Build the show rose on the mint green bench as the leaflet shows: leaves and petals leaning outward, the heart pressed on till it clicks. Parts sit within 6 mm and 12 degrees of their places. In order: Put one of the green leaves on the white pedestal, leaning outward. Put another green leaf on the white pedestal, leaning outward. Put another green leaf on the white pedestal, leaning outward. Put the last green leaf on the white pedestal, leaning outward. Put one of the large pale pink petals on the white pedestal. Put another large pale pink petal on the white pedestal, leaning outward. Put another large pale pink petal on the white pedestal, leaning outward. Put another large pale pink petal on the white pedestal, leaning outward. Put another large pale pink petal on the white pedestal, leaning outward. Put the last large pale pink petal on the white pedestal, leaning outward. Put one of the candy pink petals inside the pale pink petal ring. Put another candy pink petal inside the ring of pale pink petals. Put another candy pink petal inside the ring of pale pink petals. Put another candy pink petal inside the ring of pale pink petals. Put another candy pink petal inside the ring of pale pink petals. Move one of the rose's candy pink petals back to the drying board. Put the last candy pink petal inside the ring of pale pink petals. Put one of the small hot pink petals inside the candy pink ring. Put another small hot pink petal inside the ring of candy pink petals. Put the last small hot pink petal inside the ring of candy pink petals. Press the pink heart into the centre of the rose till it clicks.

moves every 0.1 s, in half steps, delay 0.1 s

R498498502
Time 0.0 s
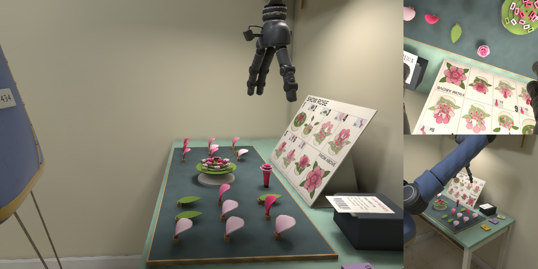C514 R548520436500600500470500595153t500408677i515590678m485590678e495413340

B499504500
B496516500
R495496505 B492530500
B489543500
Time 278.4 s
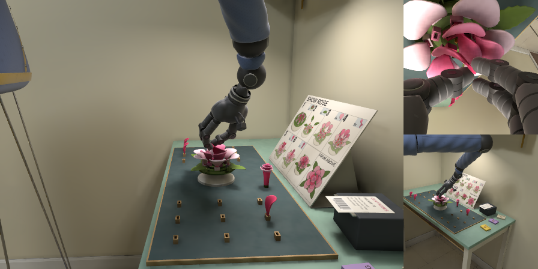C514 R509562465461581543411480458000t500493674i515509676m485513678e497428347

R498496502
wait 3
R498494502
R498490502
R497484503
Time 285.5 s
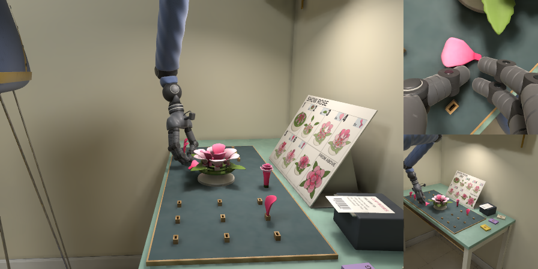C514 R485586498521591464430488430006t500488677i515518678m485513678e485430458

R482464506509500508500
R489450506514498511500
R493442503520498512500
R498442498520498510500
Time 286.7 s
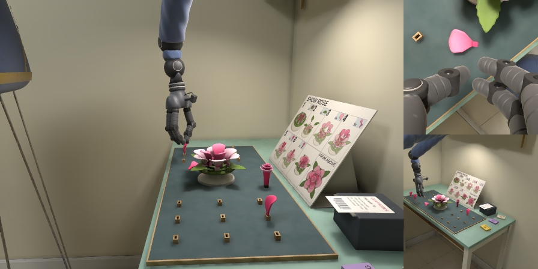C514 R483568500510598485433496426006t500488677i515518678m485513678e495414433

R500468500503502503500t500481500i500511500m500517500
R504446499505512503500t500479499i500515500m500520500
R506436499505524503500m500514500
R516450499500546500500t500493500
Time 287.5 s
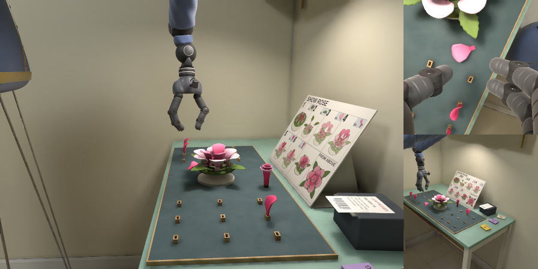C514 R489555499501598480405495471046t500465676i515534678m485533678e496410426

R529500498485576501500e502536511
R529500498487576503500e495516522
R527508500486572507500e498528518
R526530501483564511500e495548534
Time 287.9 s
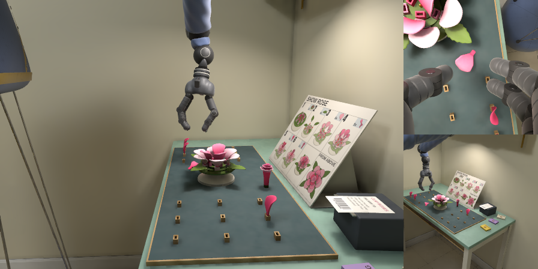C514 R496556499485595474404492527046t500465676i515534678m485533678e497416429

R520560500481552514500e486566558
R514584503480530516500e473584588
R505592505480510516500e460598604
R497576503485502513500
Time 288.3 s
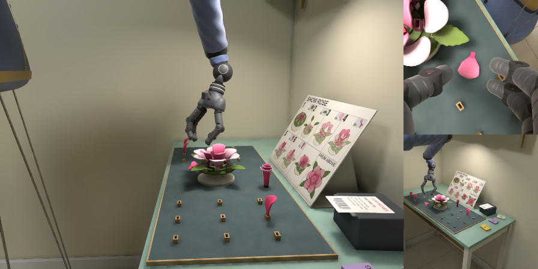C514 R500569499465588469419488557046t500465676i515534678m485533678e494428439

R494556501490500510500
R500524500495500503500
R496516499498500502500
hold
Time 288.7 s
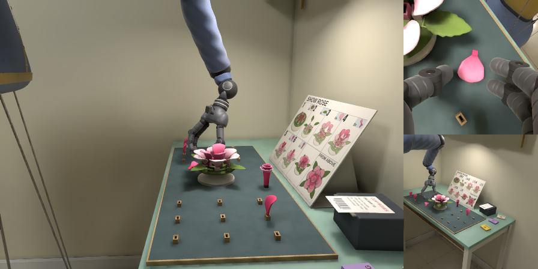C514 R499580499458583463421486559046t500465676i515534678m485533678e488442453

R498500500
hold
hold
R492504498
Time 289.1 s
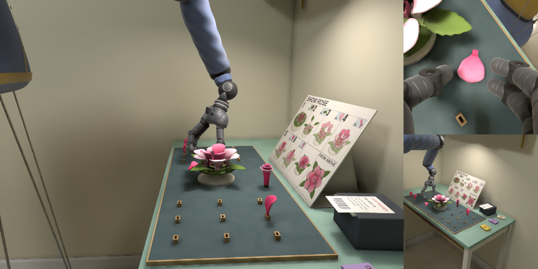C514 R500581499458583463420486559046t500465676i515534678m485533678e487443454

R489510494
R484518488498498500500
R482522488
R482520490
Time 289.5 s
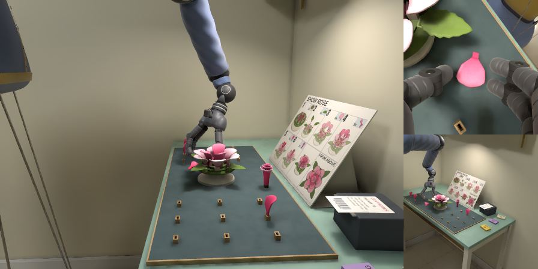C514 R497584497459583462420487558046t500465676i515534678m485533678e487445453

R486514491
R487510493
R491508496
R492504498
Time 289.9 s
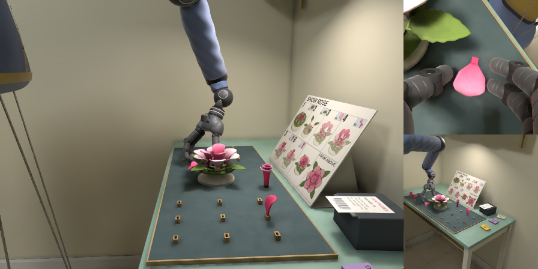C514 R495588495459583462420487558046t500465676i515534678m485533678e488447451

hold
hold
R496498499
hold
hold
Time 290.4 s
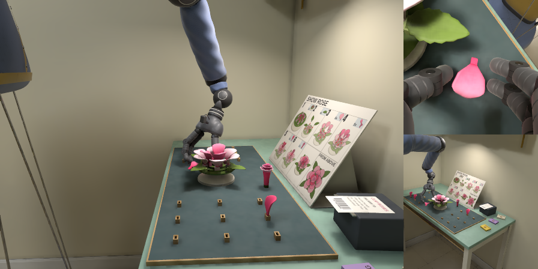C514 R494588495459583462420487558046t500465676i515534678m485533678e488448451

R498500502
hold
hold
hold
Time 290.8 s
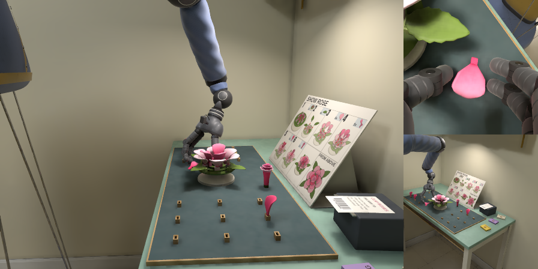C514 R494589495459583462420487558046t500465676i515534678m485533678e488448451

hold
R498498500
R498500500
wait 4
R496498501
R496498501502500500500
hold
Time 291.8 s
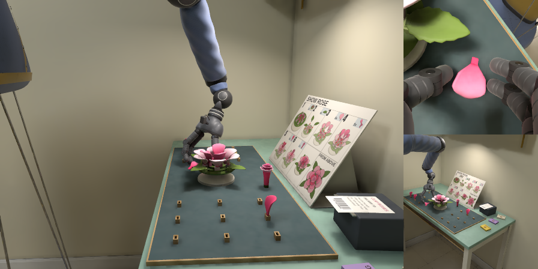C514 R494589495459583462420487558047t500465676i515534678m485533678e488448451

hold
hold
R496496501t500500501
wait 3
Rt500500499
hold
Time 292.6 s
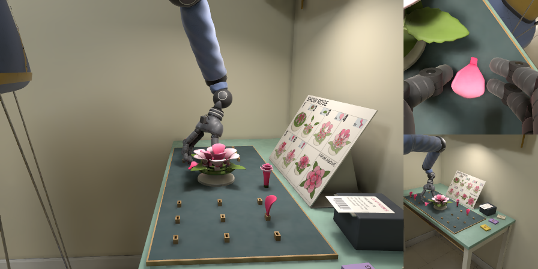C514 R494588495459583463420486558046t500465677i515534678m485533678e489448450

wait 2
Rt500504500i500496500m500496500
R498498500i500495500m500495500
Rt500504500m500495500
Rt500504500i500495500m500495500
Rt500499500i500499500m500499500
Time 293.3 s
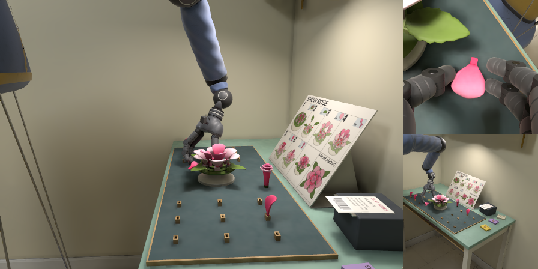C514 R494589495458583463420486558039t500469676i515529678m485530678e489448450

Rt500502499i500499499m500498499
hold
Rt500504499i500499499m500497499
Rt500503500
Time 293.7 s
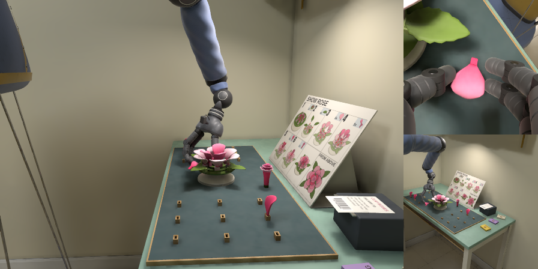C514 R494589495459583463420486558037t500469676i515528677m485529678e489448450

Ri500499501
hold
hold
Ri500499500m500496500
R498496500t500503499
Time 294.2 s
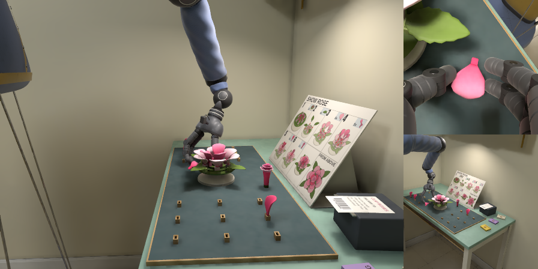C514 R494589495459583463420486558036t500470676i515527678m485529678e489448450

R498494500
R500492502
R499486504
R501478504
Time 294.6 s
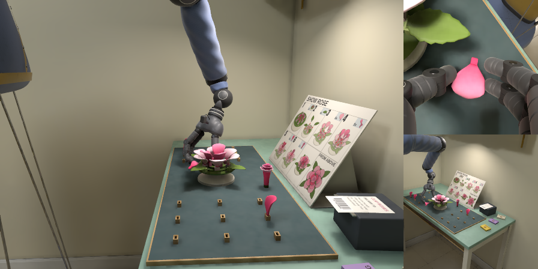C514 R495588495459583463420486558036t500470676i515526678m485529679e489447450

R507462508
R512446513
R515426517503500497500e498440508
R515418515506500493500e508424493
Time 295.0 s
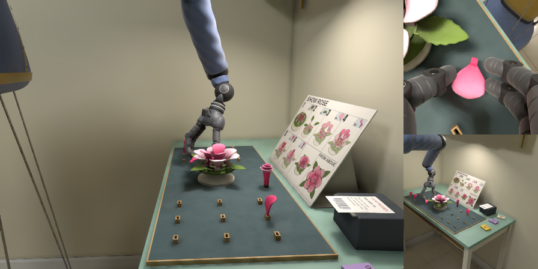C514 R497581497459583463420486558035t500470676i515526678m485529679e489442450

R512434509513500486500
R503466503521500480500
R502484502523504476500
R503492507521512476500
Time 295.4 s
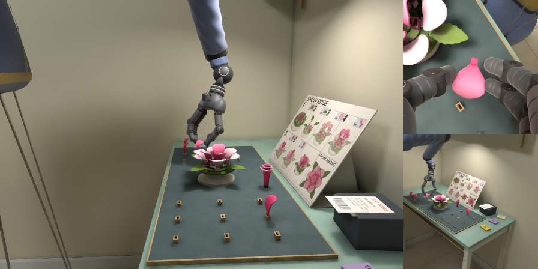C514 R499568499468590471418489557035t500470676i515526678m485529679e494427439

R506496509520518476500
R508496512520522476500
R507494514517524477500
R505496513515526477500
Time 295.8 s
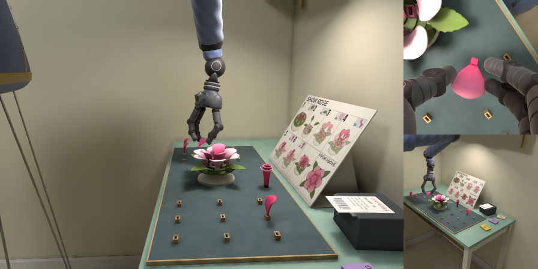C514 R502567501483598487424495565035t500470676i515526678m485529679e499424422

R508498512513526476500e508504463
R507498514513526476500e507502469
R507498514511526476500e504506480
R507498514509526475500e502506488
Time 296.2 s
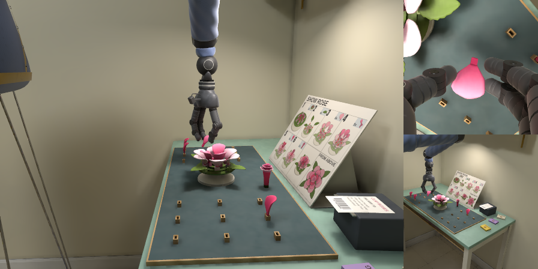C514 R504567504499600499438500578035t500470676i515526678m485529679e501424413

R507500514507524475500i500499500m500495499
R507500514507524475500
R505506513505524475500
R506510511504524472500
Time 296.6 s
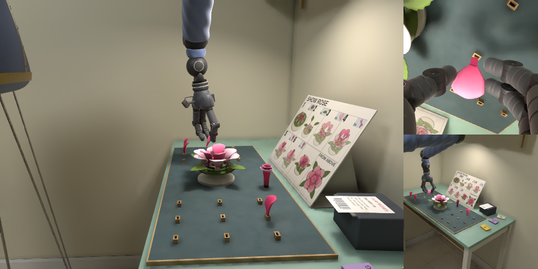C514 R507567507517599503454505589035t500470676i515526678m485529679e501425414

R504520511502522470500
R502528511503518468500e487526561
R499540506502510470500
R495544503502506472500
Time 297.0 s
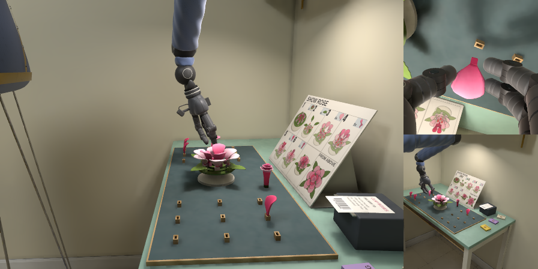C514 R509572509537593502471510595035t500470676i515525678m485529679e499429423

R494532501500502480500
R496516499501500488500
R498506500
hold
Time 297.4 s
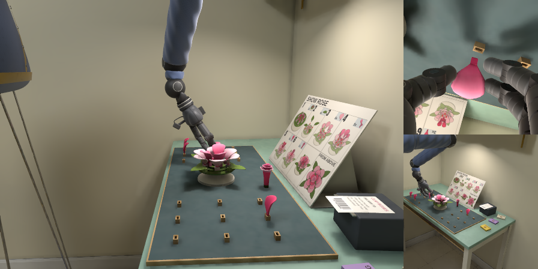C514 R509579510550586502475513596035t500470676i515525678m485529679e497435430

hold
R491498502
R487500503
R485502505500502498500
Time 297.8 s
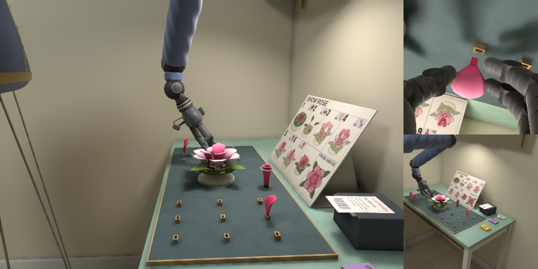C514 R509579509551586502475513596035t500470676i515525678m485529679e497436431

R489506504
R493508503500500500500e499508504
R496510499e500508500
R496510499e500510500
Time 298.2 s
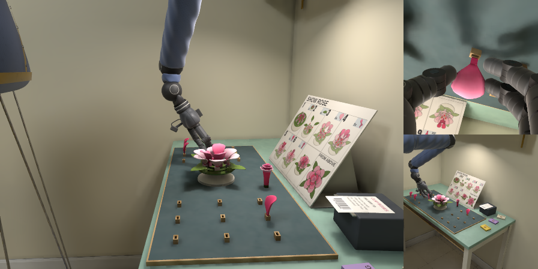C514 R507581510551586502476513596035t500470676i515525678m485529679e496437433

R498512502e500514500
R497508503e500510502
R498506502
hold
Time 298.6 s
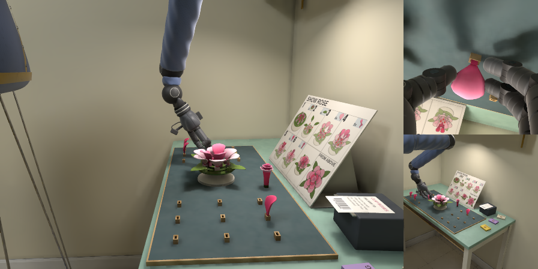C514 R507584510551586502476513596035t500470676i515525678m485529679e496439433

hold
hold
R495498503t500501500m500498499
Rt500499500m500499500
Rt500498500i500502500m500502500
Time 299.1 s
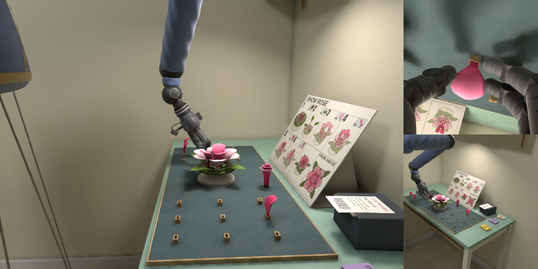C514 R507584510551586502476513596035t500470676i515525678m485529679e496439433

Rt500497500i500503500m500503500
Ri500504500m500504500
Ri500505500
hold
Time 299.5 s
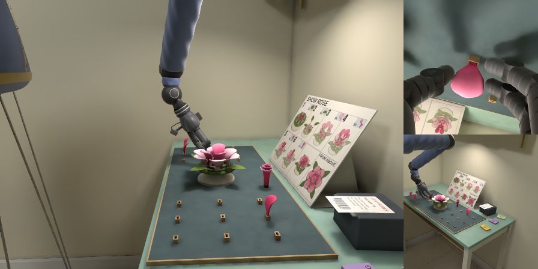C514 R507584510551586502476513596040t500467676i515528678m485531679e496439433

hold
R491484502
R484470501501500504500i500501500m500500499
R480446500500498520500
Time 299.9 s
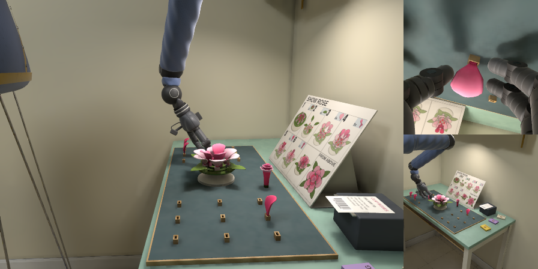C514 R506583510551586502476513596044t500466676i515531678m485533679e496439433

R482432498497496534500e519450441
R492438500496496536500e516456446
R495462503498498530500
R499482504498500518500
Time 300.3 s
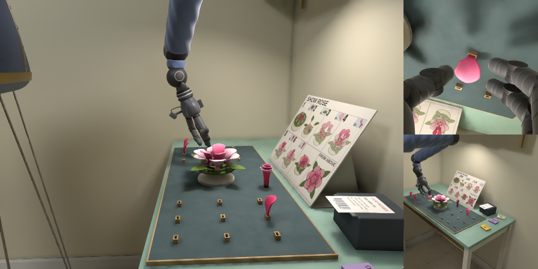C514 R502572510534594502471509595044t500466676i515532678m485533678e499429424

hold
hold
hold
R498480500500500502500t500504500i500496500m500497500
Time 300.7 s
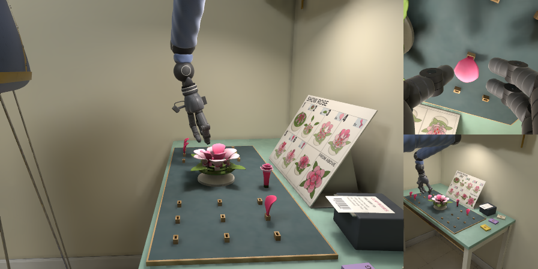C514 R502570510526596501471507595044t500466676i515532678m485533678e500429421

R498462500501498506500m500496500
R498436498499490512500t500504500i500496500
R502420492499478516500t500501500i500499500m500499500e505448458
R503436484497452514500t500504499i500497499m500497499e505448448
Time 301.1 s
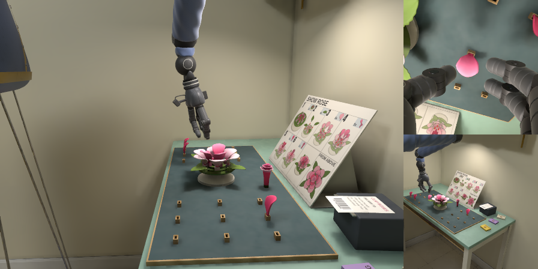C514 R502563510522598502467506594037t500470676i515529678m485529678e500424417

R503464478498430512500t500501500i500499500m500499500e506466444
R504488472498420510500t500504499i500497500m500498500e505478446
R506494473501416506500t500499501i500500501m500500501e503474447
R502498472499418506500
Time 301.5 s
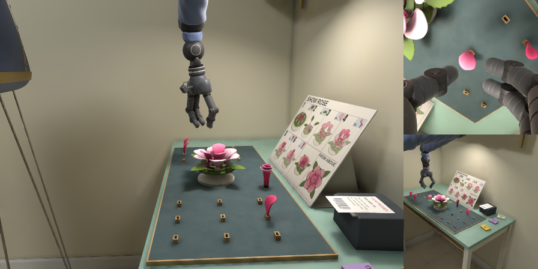C514 R503554505511599508428503570033t500472676i515527678m485528677e501414406

R504494472499418506500
R501496474497416505500t500499500i500501500e498478479
R504498472497416503500e495472493
R503496474497418503500e494468501
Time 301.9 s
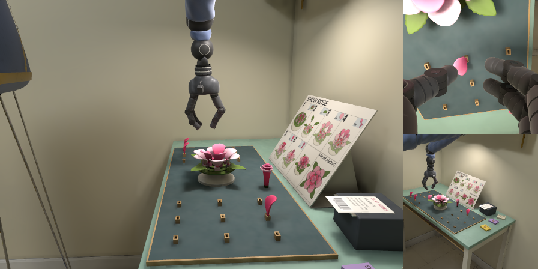C514 R504554499502599511401500515034t500471677i515527678m485528678e501409399

R501498474495418503500e494472511
R501496474495418503500e491470523
R503498476495418503500e496488520
R503496476494416501500e506522493
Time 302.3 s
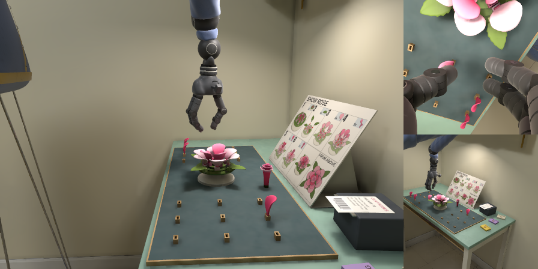C514 R504554493494600507411497455035t500471677i515528678m485528678e499401401

R500498473494418499500e512550480
R500500471494418499500e507530497
R501498474494418499500e503514507
R501496478495418497500e499502514
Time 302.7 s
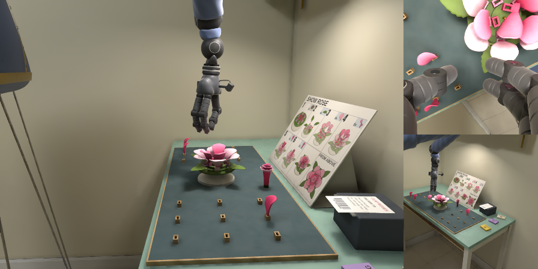C514 R505554487492600499454495411035t500471677i515528678m485528678e501405399

R499498475495416497500e501510504
R499496475495418497500e500498500
R498498471497418495500e495482505
R500496473497418495500e498488489
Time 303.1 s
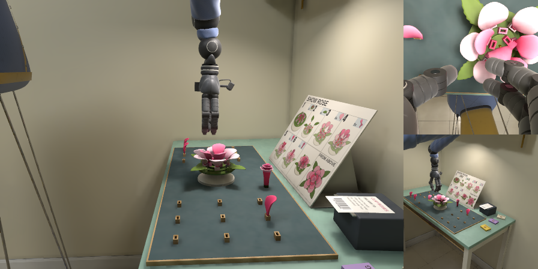C514 R506554481497600492514492401035t500471677i515528678m485528678e500405400

R498498473497418495500e502502480
R500498471499418496500e506516462
R500500471499418496500e506518450
R500504471499418494500e508534442
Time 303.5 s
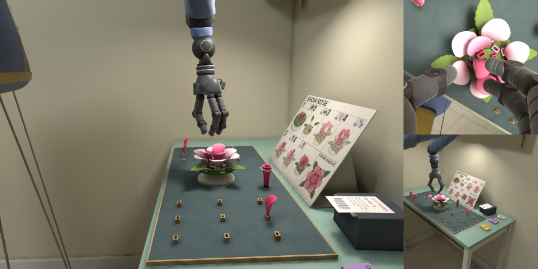C514 R507554475506599492568490427035t500471677i515528678m485528678e500403395

R499506475500422492500e505522448
R497520477499434487500
R497530485499454485500
R497526495499476487500
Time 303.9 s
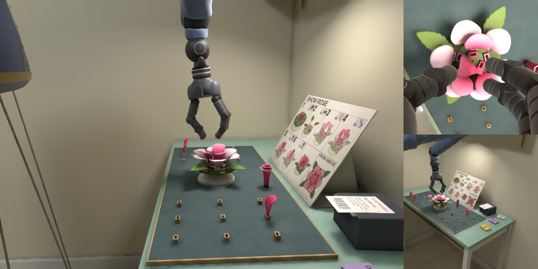C514 R507556469516599497596484475035t500471677i515528678m485528678e501407386

R496516499500492492500
R496506501501500496500
hold
R498498500
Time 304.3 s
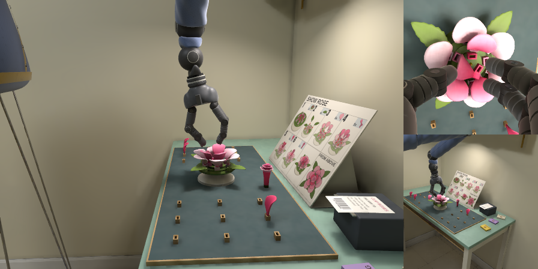C514 R507561468522598499597478486035t500471677i515528678m485528678e502409386

hold
hold
R497500503
R497506503
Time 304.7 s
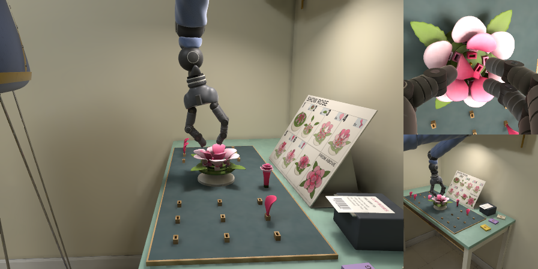C514 R507561468522598499596478485035t500471677i515528678m485528678e502409386

R497512503
R495518503
R496518501
R498514502
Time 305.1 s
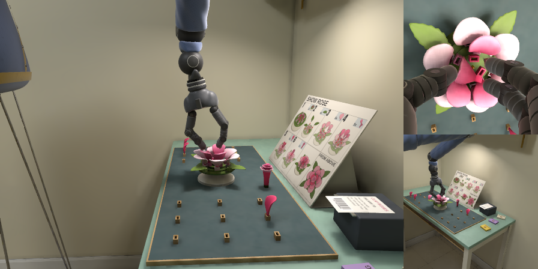C514 R507564469522598499597478485035t500471677i515528678m485528678e502411387

R498510502
R498508502
R498508502
R498508502
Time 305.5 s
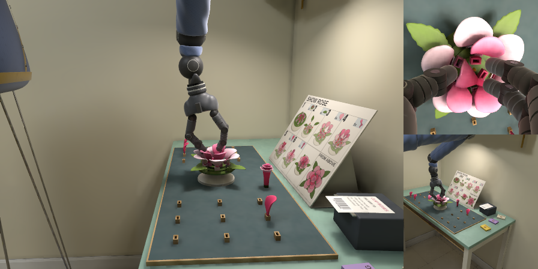C514 R507567469522598499596478485035t500471677i515528678m485528678e502414388

R498504502500502500500
R498500502
hold
hold
hold
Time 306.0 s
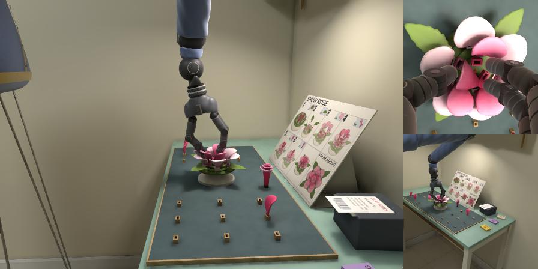C514 R507568469522598499596478485035t500471677i515528678m485528678e503415388

hold
R498498502t500505500i500495500m500495500
R500500500
R502502500t500505500i500495500m500495500
R502500500t500501500i500499500m500499500
R502498498t500504499i500496499m500496499
